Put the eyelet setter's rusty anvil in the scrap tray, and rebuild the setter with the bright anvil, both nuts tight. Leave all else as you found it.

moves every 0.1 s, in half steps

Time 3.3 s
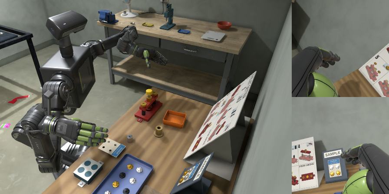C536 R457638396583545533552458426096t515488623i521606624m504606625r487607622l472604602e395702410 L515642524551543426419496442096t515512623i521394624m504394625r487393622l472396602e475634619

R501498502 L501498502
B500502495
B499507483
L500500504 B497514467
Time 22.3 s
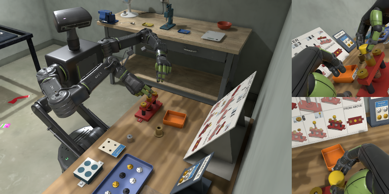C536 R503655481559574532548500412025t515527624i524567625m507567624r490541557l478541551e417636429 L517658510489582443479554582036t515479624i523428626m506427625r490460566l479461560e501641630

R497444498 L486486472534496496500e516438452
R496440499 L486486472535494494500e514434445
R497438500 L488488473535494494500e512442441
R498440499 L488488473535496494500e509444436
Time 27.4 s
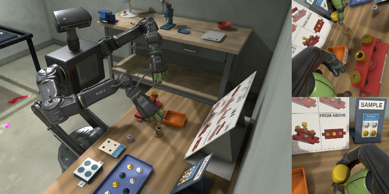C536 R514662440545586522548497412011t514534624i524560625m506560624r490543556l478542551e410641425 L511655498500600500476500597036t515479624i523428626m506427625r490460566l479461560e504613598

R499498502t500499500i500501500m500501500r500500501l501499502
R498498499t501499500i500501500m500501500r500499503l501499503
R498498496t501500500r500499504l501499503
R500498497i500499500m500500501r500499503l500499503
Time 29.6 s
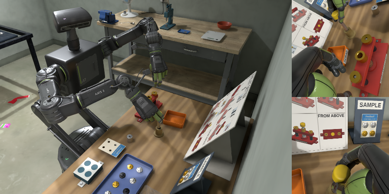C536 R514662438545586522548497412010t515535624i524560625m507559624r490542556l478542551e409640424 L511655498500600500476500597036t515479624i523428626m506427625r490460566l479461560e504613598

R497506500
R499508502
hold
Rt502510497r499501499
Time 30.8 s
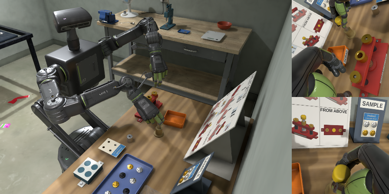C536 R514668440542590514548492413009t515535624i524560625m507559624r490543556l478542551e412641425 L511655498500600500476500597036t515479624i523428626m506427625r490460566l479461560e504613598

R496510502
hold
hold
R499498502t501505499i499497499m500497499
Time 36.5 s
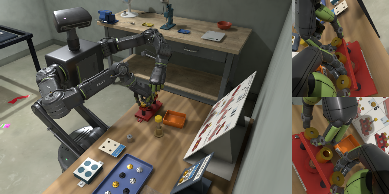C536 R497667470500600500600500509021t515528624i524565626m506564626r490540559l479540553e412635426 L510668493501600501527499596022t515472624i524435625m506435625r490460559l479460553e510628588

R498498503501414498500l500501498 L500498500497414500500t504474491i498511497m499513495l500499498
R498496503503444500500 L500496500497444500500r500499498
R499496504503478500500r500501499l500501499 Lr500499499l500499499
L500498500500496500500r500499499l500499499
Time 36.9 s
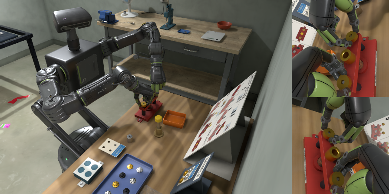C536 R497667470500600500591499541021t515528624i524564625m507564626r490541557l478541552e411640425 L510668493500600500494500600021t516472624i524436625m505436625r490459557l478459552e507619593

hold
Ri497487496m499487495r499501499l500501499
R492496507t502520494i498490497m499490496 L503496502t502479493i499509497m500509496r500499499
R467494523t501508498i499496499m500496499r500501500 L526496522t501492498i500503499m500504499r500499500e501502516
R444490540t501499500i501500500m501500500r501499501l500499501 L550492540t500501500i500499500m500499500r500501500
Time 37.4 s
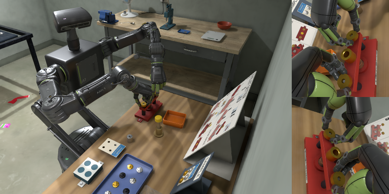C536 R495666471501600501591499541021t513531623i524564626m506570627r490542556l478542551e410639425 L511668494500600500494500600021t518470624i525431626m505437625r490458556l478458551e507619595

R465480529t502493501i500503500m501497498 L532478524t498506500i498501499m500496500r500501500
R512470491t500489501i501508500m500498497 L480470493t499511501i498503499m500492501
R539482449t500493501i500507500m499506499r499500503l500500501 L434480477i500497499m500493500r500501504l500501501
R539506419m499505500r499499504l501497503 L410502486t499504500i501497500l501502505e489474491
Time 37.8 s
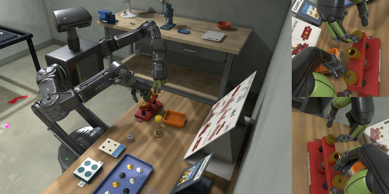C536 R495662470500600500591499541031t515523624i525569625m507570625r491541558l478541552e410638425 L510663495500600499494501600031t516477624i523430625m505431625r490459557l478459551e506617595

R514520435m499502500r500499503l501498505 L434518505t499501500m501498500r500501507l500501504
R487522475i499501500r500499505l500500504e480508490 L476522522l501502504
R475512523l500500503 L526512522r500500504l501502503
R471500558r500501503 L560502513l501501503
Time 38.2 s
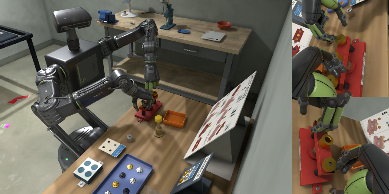C536 R495666462501600500591499540036t515522625i522572625m506572625r490540564l478540557e407640423 L503667497500600500494500600035t515478624i524428625m507428625r490460564l479462557e505617598

R464496576r500500502l501500502 L577496511r500500502
R459494580i504489499 L577494518
R482482547i501487499m501491499r500500501 L534482506i498508499m499506499l500499501
R520468497i500497500m501488498l500500501 L480468480i498510499m500501500e495478474
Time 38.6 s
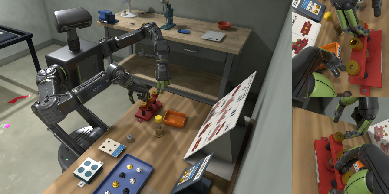C536 R490666474500600500591499541037t515522625i524572625m506576626r490540566l479539559e408638424 L517667498500600500494500600036t515478624i525425626m506428625r491460566l479461559e507620597

R540482448i499500500m501497499 L433480472i499503500e490468477
R540506418i500502500m501500500 L411504485e489472491
R514522435 L435520506i500499500
R487520477m500501500 L480522523
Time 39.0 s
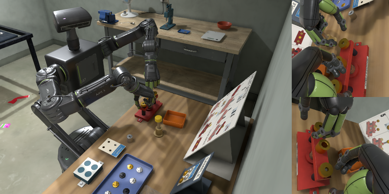C536 R497665462500600501591500541034t515522625i524571625m507571625r490540566l479539560e409640424 L501666495500600500494500600034t515478624i523430625m507429625r491460566l479461559e505615595

R475512523 L526512522
R472500559 L559502512
R464494576 L577496511
R460492582i502489499e499482502 L577494518
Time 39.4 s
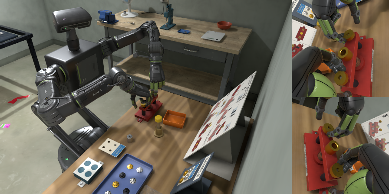C536 R493666468502600501592498539044t515522625i524582626m505580627r490540566l479539560e407640423 L511667496500600500495500600040t515478624i525422626m507424626r491460566l479461559e507619597

R481482548i500486499m501491499e508480506 L535480507m499506498
R520468497i500497500m500488498e521488511 L479466481i499508499m499501500
R541482446m500498500e521502509 L434480472i500502500e490468477
R540506418i500502500 L412506483m500499500e489472491
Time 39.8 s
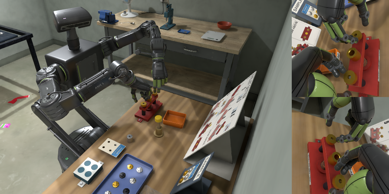C536 R494662473501600500591499541033t515522625i524570625m506570625r490540566l479539560e410637425 L512663496500600499494501600034t515478624i523429625m506429625r491460566l479461559e506617595

R514520435 L436520504i500499500e493486510
R487522477m500501500 L479522524
R473512525 L526510522
R472500559 L559502512
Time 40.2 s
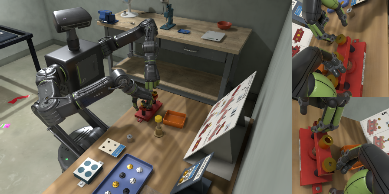C536 R496666462500600501591499541035t515522625i523571625m506571625r490540566l479539560e407640423 L502667497500600500494500600035t515478624i523429625m506428625r491460566l479461559e505616598

R464496576 L577496511m499501500
R460494582 L575494520m498508499
R482482547i501487499m501491498 L534480506i499507499m499506499
R520468497i500497500m501488498 L480468480i499509499m500501500
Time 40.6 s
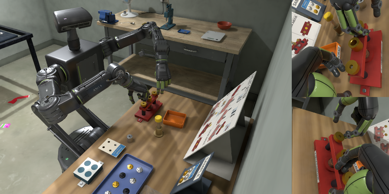C536 R491664475500600500591499541036t515522625i524571625m506573626r490540566l479539560e408639424 L516665498500600499494501600035t515478624i524427625m506429625r491460566l479461559e507620597

R540482448m500497499e518492509 L435482470e490470477
R540506418i500501500m500501500 L414504484i500501500e488468493
R514518435i500501500 L435518506i500499500
R487522477 L477522523
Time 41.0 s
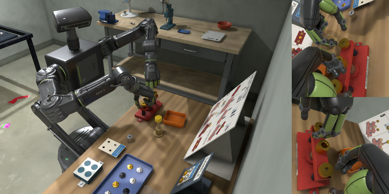C536 R497664462500600501591500541034t515522625i524571625m506571625r490540566l479539560e409639424 L502665495500600500494500600034t515478624i523430625m506429625r491460566l479461559e505614595

R475512523 L526514522
R473500558 L560502513
R464496576 L577496511
R458494584i504490499 L575494520m498508498
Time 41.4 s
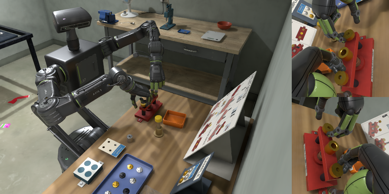C536 R493666468502600501592498539044t515522625i523582626m504579626r490540566l479539560e407639423 L511667496500600500495500600040t515478624i525422626m507424626r491460566l479461559e506619597

R481482548i501487499m501492499 L534480505m499506499
R518466503i500497500m501488498 L485466481i499509500m500501500e493478472
R524474485i500501500m501497500 L475474473i500503500
R510492490 L491490486i500501500
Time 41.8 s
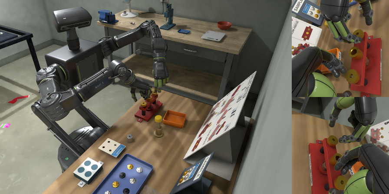C536 R493661473500600501591500541034t515522625i524570625m506570625r490540566l479539560e410637425 L513662495500600500494500600034t515478624i523430625m506429625r491460566l479461559e506617595

Rm500501500 Li500499500
hold
hold
hold
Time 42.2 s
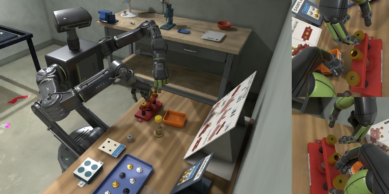C536 R494661473500600501591500541035t515522625i524572625m506571625r490540566l479539560e411637425 L513662495500600500494500600034t515478624i523429625m506429625r491460566l479461559e506617594

R516504457 L453506499
R531514420 L414514500
R511522436e486514492 L434520510
R486522479 L481520521
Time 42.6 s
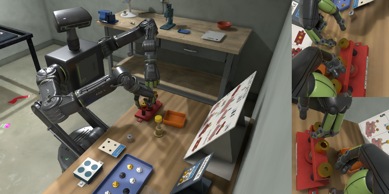C536 R497664461500600501591500541035t515522625i524572625m506571625r490540566l479539560e409640424 L501665495500600500494500600034t515478624i523429625m506429625r491460566l479461559e505615596

R472510527 L530510520
R472500559 L561502512e506518505
R464494576 L580496511e507518500
R461492581i503489499 L572492517m497509498e507516500
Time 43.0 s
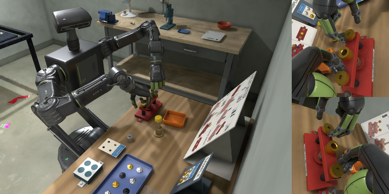C536 R493665468502600501592498539044t515522625i524582626m505580627r490540566l479539560e407639423 L511667496500600500495500600040t515478624i525421626m507425626r491460566l479461559e506618597

R483480545i501486499 L528480503i498508499e501500488
R520468493i500497500m501488498 L473470479i499508499m500501500e495482471
R541484443m500497500 L431482472i500502499e491474478
R539508416i500502500m500501500 L413506486i501500500m500499500e489476494
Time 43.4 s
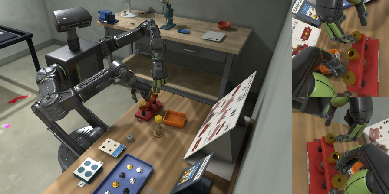C536 R495661469500600500591500541033t515522625i524570625m507570625r490540566l479539560e410637425 L509663495500600500494500600033t515478624i523430625m506429625r491460566l479461559e505616595

R513522440m500502500 L441520508
R486522482i500501500m500501500 L483522522
R474508528 L529510522
R469498560 L561500512
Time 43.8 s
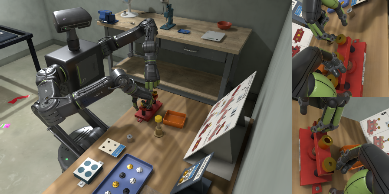C536 R495666462501600500592499540035t515522625i522573625m507572625r490540566l479539560e407640423 L503667497500600500495500600035t515478624i524429625m507427625r491460566l479461559e505616598

R463494578 L580496511
R463492582i502489499e505486504 L574494519m498509499
R485480546i501485499e514484508 L528478506i497507499
R520468493i500496500m501488498e523484513 L473468479i498509499m500501500
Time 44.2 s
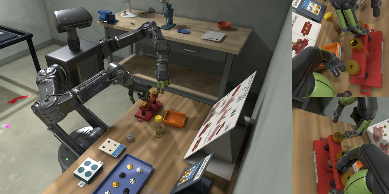C536 R491665474500600500591500541037t515522625i523572625m506576626r490540566l479539560e408638424 L517666498500600500494500600036t515478624i525426626m506429625r491460566l479461559e506619597

R541486443i501500500m500497499 L429484471i499503500
R538508418i500502500 L414508484i500501500e488472493
R513522440m500501500 L441518508i500499500
R486520482 L482520524
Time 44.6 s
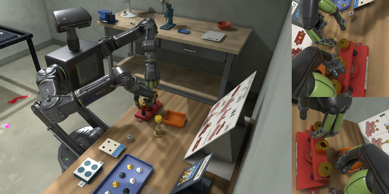C536 R497664461500600501591500541034t515522625i524571625m506571625r490540566l479539560e409639424 L501665495500600500494500600034t515478624i523430625m506429625r491460566l479461559e504614596

R474510528 L530512523
R469500560 L561500512
R464494576 L580494511
R463492582i504489499 L574492519m498509498
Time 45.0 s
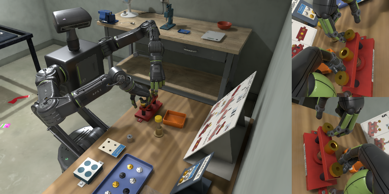C536 R493665468502600501592498539045t515522625i523583626m505579626r490540566l479539560e407639423 L511666496500600500495500600039t515478624i525422626m506425626r491460566l479461559e506618597

R484480548i501485499m501492499 L529480505e500496487
R519468495i500496500m501488498 L473468479i499507499m500501500e493476472
R540484445i500501500m500497499 L429482471i500502500m500499500e490470477
R538508418m501500500 L414506484i501500500e489476494
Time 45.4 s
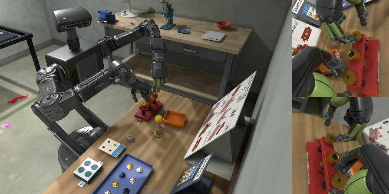C536 R494661472501600500591499541034t515522625i524570625m506570625r490540566l479539560e410638425 L511662496500600499494501600034t515478624i523429625m506429625r491460566l479461559e505615595

R515522438m500501500 L441520508
R487520480 L483520522i500499500
R473510529e483500492 L529512522
R471498561e496488499 L561500512
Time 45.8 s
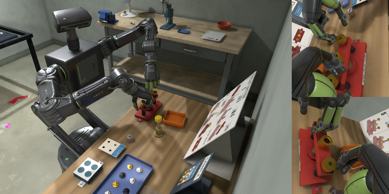C536 R495665462501600500592499540035t515522625i522573625m507571625r490540566l479539560e407640423 L503666497500600500495500600035t515478624i524429625m507427625r491460566l479461559e505615598

R464494576e497486500 L579496512
R461492581i503489499e503492502 L574494519m498509499
R483480545i501486499e512490507 L528480503i498508499
R518468499i500496500m501488498 L481466478i499508499m500501500
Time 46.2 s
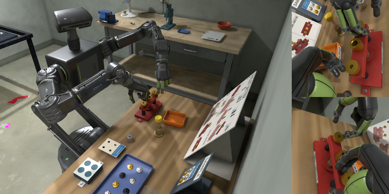C536 R491663475501600500591499541035t515522625i524571625m506573625r490540566l479539560e408637424 L516665498500600499494500600035t515478624i524427625m506429625r491460566l479461559e506618597

R524478485i500501500m500498500 L475474473i500502500
Lm500499500
Li500499500
R499496504m500501500 Li500499500
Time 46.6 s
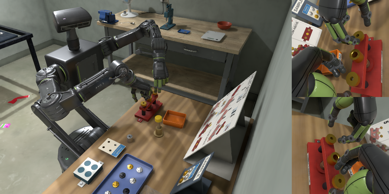C536 R494661472500600501591500541035t515522625i524572625m506571625r490540566l479539560e410637425 L513662494500600500494500600034t515478624i523429625m506429625r491460566l479461559e505616594

hold
R497496500
hold
R498498499
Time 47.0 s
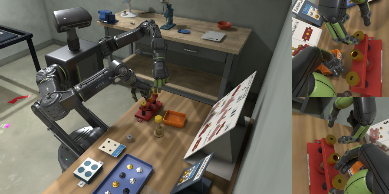C536 R494660473500600501591500541035t515522625i524572625m507572625r490540566l479539560e410636425 L513662495500600500494500600034t515478624i523429625m506428625r491460566l479461559e505616594

hold
hold
R514506458 L453506499
R527514422 L416514498e489478504
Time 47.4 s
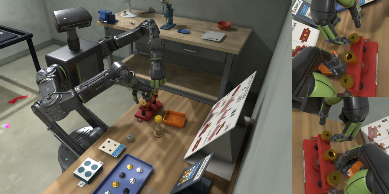C536 R497662466500600500591500541035t515522625i524572625m507572625r490540566l479539560e410637425 L506663495500600500494500600034t515478624i523429625m506428625r491460566l479461559e505615594

R510522437500500500500 L436520509
R486522479 L481520521
R475510526 L530512520
R472500559 L561502512
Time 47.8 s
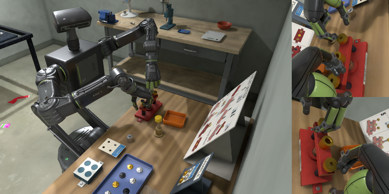C536 R494665463501600500592499539036t515522625i521574625m507572625r490540566l479539560e407640423 L505666496500600500495500600037t515478624i523429625m508423626r491460566l479461559e505615597

R464496576 L579496512
R460492585i503492500e505486504 L571492519m498508498
R482478549i501484499m501493499e514484508 L526478505i498507499m499504499
R520468497500500500500i500495500m500488498e523486513 L477466477500502500500i500506500m500501500
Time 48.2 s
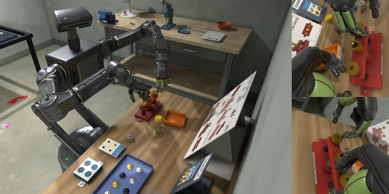C536 R492662474501600500591500541035t515522625i523570625m506572625r490540566l479539560e408638424 L515663497500600499494501600035t515478624i523428625m506429625r491460566l479461559e506618597

R534488473502516501500i501500500m500497500e521490511 L463486466501516498500i500501500
R529510472502530501500m501500500e512494507 L469510474501532498500
R515522487500538500500m500501500e503496502 L483522489500538500500
R503522500498538499500t500506500i500495500m500495500e497492500 L493522500499538502500t500495500i500506500m500505500
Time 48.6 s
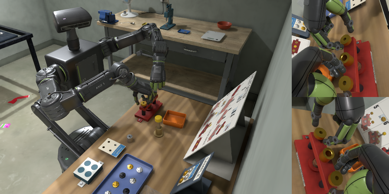C536 R497664469500600501597500522034t515522625i524571625m507571625r490540566l479539560e410636425 L510665493501600500513500599034t515478624i523429625m506429625r491460566l479461559e507620592

R498512503498530499500e499490502 L496512505499530502500t500490500i500510500
R498502503498520499500t500506500i500495500m500495500e503494502 L498504503500520500500t500493500i500505500m500505500
R499498502498504499500t500505500i499500500m500500499 L499498502500504500500t500501500i500499500m500505500
R497498500500484500500t500504499i499497499m500497499 L498498499500484500500t500496499i500504499m500502499e495484506
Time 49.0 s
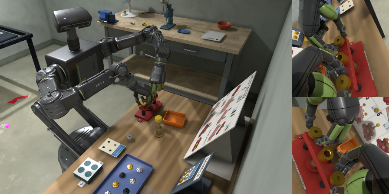C536 R497666470500600500600500510025t515528625i524567626m506567625r490540566l479539560e410635426 L510667493500600500526500597025t515474625i524434626m506434626r491460566l479461559e509624590

R497498500500456500500t501512496i499493498m500493497r500500498l500500498 L500498500500454500500t501487497i499508498m500504498r500500498l500500498e483454515
R497498500500430500500t502519494i499489497m499489497r500500497 L499498502500430500500t502483495i499508498m500505497r500500497
R497494500500428500500t502521493i499488497m499489496r500500497l501500497 L499494502498428499500l501500497
R497490500501444498500i498488497r500500497 L500488500498444499500t506482495i498508498m499508497r500500497
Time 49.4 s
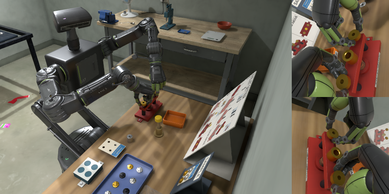C536 R497665470500600500585500553021t515530624i524566625m506566625r490540563l479539557e411639425 L509667493500600500481500598022t511472624i524435625m507434625r491460563l479461557e504613593

R497488500501464498500t502519494m500489496r500500497l501501498 L500486500498464499500t507481494i498510497m499509497r500500497l501500498e478458493
R498492499500484500500r500500497l501500498 L500486500498482499500t508479494i498511497m499509497r500500497l500500498e486476495
Rr500500497l500500498 Lm500508497r499500497l500500498
Lr499500497l500500498
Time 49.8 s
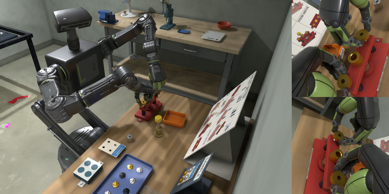C536 R497664470500600500578500562021t515529624i524566626m506566625r490540559l479540554e413641426 L510665493500600499470501595021t516472624i525435626m506436624r490460560l479460554e501607593

Rr500501497l500500498 Lt503479493i497512496l500499498
hold
R497496500 Lr500499498l500499498
R497488500r499501499l500501499 L496488499
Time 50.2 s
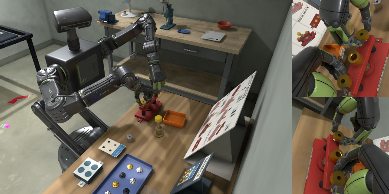C536 R497664470500600500578500562021t515529624i524566626m506566625r491541557l479540553e413640426 L510665493500600499470500595021t516471624i524434626m506436624r490460557l478459552e501607593

R497476500 L497476500
R496466495500504500500 L506468505500498500500i498513496r500498499l500499499
R494464485500510500500r500502499l500501499 L520466510500492500500
R488478466500522500500 L549478518500482500500
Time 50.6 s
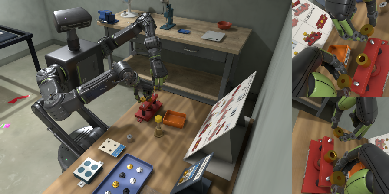C536 R496658467500600500582500557021t515529624i524566625m506566625r490543556l478541551e413638426 L513659494500600499466501594021t516471624i524434626m506436624r490458556l478458551e500606594

R485494448500532500500 L575498524500474500500
R482504441500536500500 L570526523501472498500e505506504
R481506443500536500500 L551546519501476498500t501480494m500507498r500499500e504506498
R482518454500532500500 L527568511500484500500e508512493
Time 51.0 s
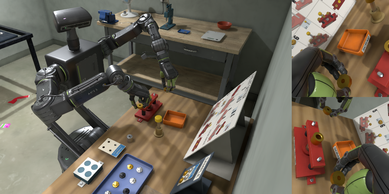C536 R492659454500600501594499534021t515529624i524566625m506566625r490543556l478542551e404637422 L527666498500600500449500586021t515471624i524434626m506435625r490457556l478458551e501608595

R488536466499526502500 L509586504500490500500
R493564482499520502500e477522490 L499580502500492497500
R496586495498518499500e477532490 L499564502500494497500
R497584500498514499500e485530493 L499544502e514528495
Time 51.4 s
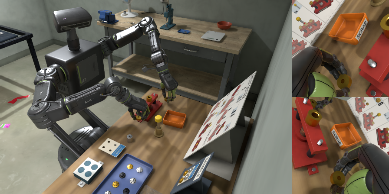C536 R491675451500600500598500519021t515529624i524566625m506565625r490543556l478542551e398642420 L527683498500600500444500583021t514471624i524434626m506435625r490457556l478458551e503612592

R498568503500510500500 L497530500e514530501
R498546503500506500500 L499516502e508518499
R499530502
R499514502
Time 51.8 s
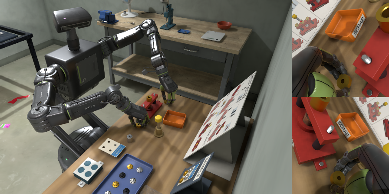C536 R491684451500600500599500515021t515529624i524566625m506565625r490543556l478542551e397646419 L527685498501600500444501583021t514471624i524435626m506435625r490457556l478458551e505616592

R499504502
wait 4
R500500503
hold
hold
Rt501516495i499491497m500492497 L500498503t503484496i498511497m500506498
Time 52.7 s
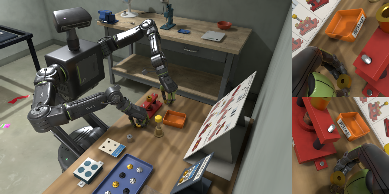C536 R491685451500600500599500515021t515529624i524565625m506565625r490543556l478542551e397647419 L527685498501600500444501583021t514471624i524435626m506435625r490457556l478458551e505616592

R499496502t500506498i500497499m500497499 L500496503t501494499i499504499m500502499
R499494502t500499500i500501500m500501500 L499494502t500501500i500499500m500499500
R499488502t500498500i500503500m500503500 L499490502
R499468502t500496500i500505500m500505500 L499470502t500502500i500498500m500497500
